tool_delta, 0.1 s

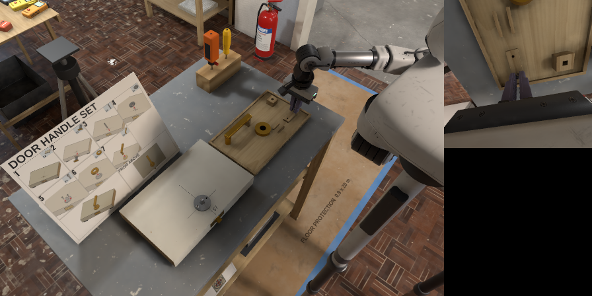R 263 889 831, 0 100 0, -75 0 66, 8. Base. Camera 926, 0 81 59, 100 0 0

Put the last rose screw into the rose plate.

R505500485500500500492
